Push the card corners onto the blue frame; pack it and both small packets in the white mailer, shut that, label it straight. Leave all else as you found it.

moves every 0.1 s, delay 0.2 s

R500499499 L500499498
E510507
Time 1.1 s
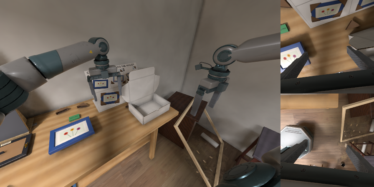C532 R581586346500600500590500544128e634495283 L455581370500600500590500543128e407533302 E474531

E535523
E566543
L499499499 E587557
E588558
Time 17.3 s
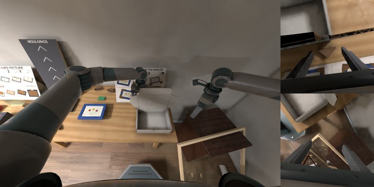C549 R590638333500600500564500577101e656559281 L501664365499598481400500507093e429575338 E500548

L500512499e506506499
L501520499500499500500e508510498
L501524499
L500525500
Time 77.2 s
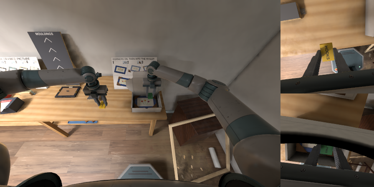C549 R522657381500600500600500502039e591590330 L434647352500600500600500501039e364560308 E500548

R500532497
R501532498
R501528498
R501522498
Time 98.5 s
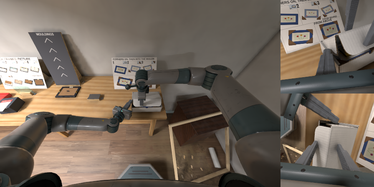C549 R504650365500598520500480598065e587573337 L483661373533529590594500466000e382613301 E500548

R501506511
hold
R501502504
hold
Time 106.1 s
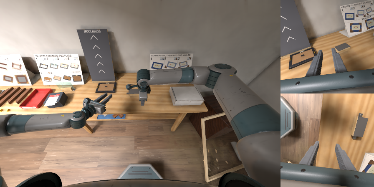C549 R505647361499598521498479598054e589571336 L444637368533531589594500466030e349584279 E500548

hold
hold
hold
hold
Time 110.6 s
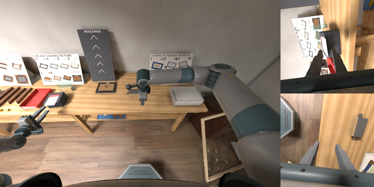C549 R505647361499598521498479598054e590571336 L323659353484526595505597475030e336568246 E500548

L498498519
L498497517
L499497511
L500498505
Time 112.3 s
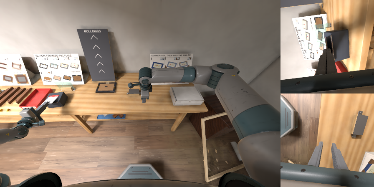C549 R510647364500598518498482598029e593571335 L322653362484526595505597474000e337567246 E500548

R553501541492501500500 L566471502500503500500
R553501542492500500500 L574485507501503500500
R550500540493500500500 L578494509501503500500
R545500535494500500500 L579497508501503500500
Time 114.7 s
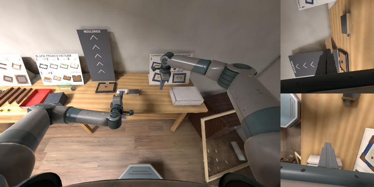C549 R544648392500600500500500600000e603568331 L470636374498526597501597474000e387608310 E500548

L523498501e521503509
hold
hold
hold
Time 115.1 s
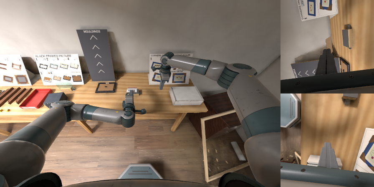C549 R544648392500600500500500600000e603568331 L486636375499526597500597474000e402611316 E500548

hold
hold
hold
hold
R499499499 L499500498
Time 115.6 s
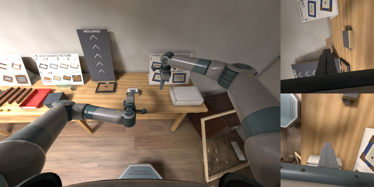C549 R544648392500600500500500600000e603568331 L487635375500526597500597474000e403611316 E500548

L498500498
hold
R499499499
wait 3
L500499499 B500498500
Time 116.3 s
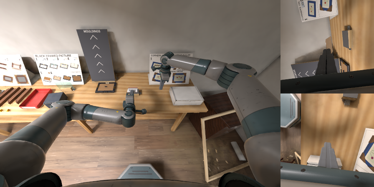C549 R544648392500600500500500600000e603568331 L486636375500526597500597474000e402611316 E500548

B501491500
B503480500
B504470501
B505460501
B506452501
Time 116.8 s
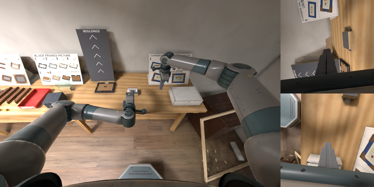C549 R545647393500600500500500600000e605568332 L487636375500526597501597474000e404611316 E500548

B507445501
B507440501
B507435501
B508433501
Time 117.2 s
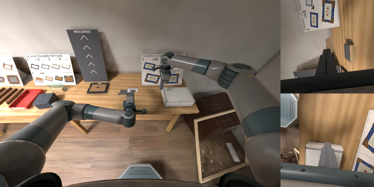C549 R544648393500600500500500600000e603568331 L487636375500526597500597474000e403611316 E500548

B509432501
B509433501
B508436501
B507441501
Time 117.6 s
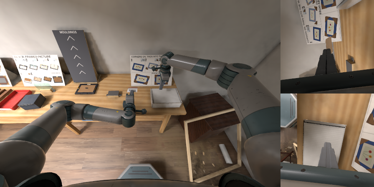C549 R544648393500600500500500600000e603568331 L486635375500526597500597474000e402611316 E500548

B506446501
B506453501
B505461501
B504471501
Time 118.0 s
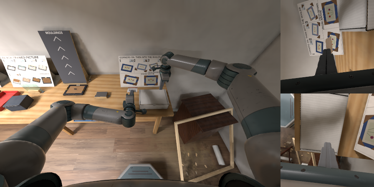C549 R544648392499600500500500600000e602568331 L486636375500526597500597474000e401611316 E500548

B502481500
B501491500
hold
hold
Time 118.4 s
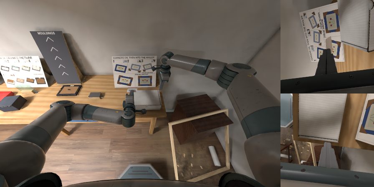C549 R543648392499600500500500600000e601568331 L486636375500526596500596474000e400611315 E500548

hold
hold
hold
hold
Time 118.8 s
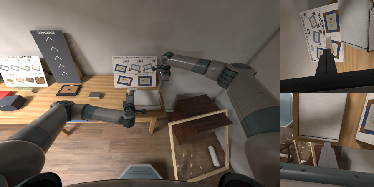C549 R544648393500600500500500600000e603568331 L487636375500526597500597474000e403611316 E500548

hold
hold
R494499501 L509500500
R489499504 L521501501
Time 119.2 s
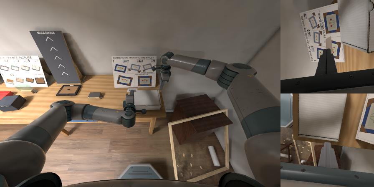C549 R544648392500600500500500600000e603568331 L486636375500526597500597474000e402611316 E500548

R486499506 L538502503
R486498506 L549505504e550510511
L555511504e556511509
R495498501 L553518503e554512505
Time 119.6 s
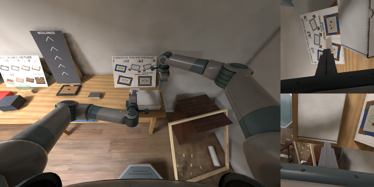C549 R541648394500600500500500600000e600568332 L493636376500526597500597474000e408613317 E500548

L541521502
L528520500500500500500
L514513499
L505506499
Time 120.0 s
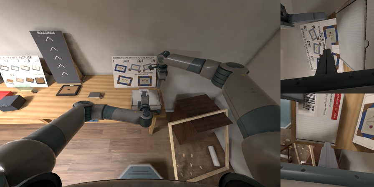C549 R539648395500600500500500600000e597568333 L510641377499526597500597474000e426617319 E500548

R498499499500500499500
hold
hold
hold
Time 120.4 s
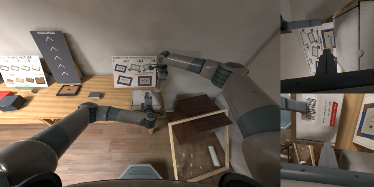C549 R539648395500600500500500600000e597568333 L514645378499526597500597474000e430619318 E500548

R494500497 L499505496
R487501496500499500500 L499512494
R481502495 L499516493
R479502495 L499516493
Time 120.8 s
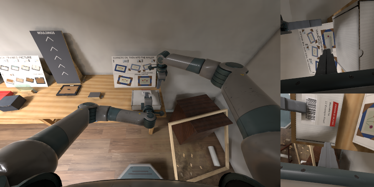C549 R538648395500600500500500600000e596568334 L514645377500526597500597474000e430619318 E500548

R478504496 L499515494
R476506496 L500515494
R473509497 L500515494e503505496
R470511498 L499515495
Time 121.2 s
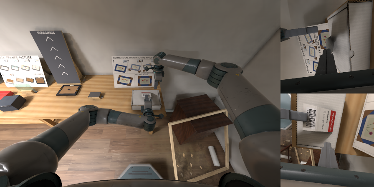C549 R532649394500600500499500600000e592569335 L514651375499526597500597474000e430622316 E500548

R468512498 L499515495
R469512498 L499513496
R472513498e472507504 L500509496
R477515498
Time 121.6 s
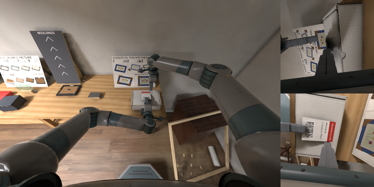C549 R522653393500600499499501600000e584572337 L514657374499526597500597474000e431624314 E500548

R486518499
R493518499
R498516499
R500511499
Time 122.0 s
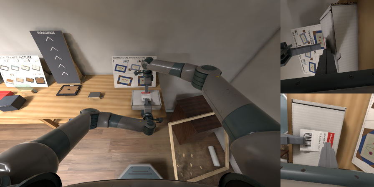C549 R514658393501600499499501600000e576575337 L514659373499526597500597474000e431626313 E500548

R500506498
hold
hold
L499497499500499500510
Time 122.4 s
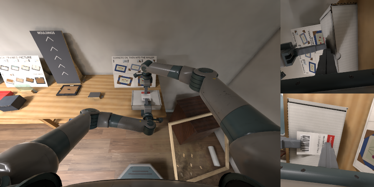C549 R514663393500600500499500600000e575577337 L514659373500526597500597474000e431626313 E500548

L499495499500499500513
L499493498
L500494495
L500495489
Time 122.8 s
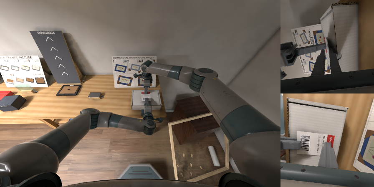C549 R513663393500600500499500600000e575578337 L514659373499526597500597474013e431626313 E500548

L500497483
L500498480
R500500499 L500498479e500503497
R500495499 L497493481
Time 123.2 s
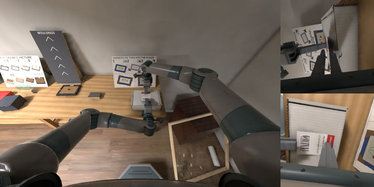C549 R513663393500600500499500600000e575578337 L514657371499526596500596474013e431626313 E500548

R500490498 L494486483
R500487494 L489480485
R500487488 L485476485e485501497
R500491478 L478476486e476508488
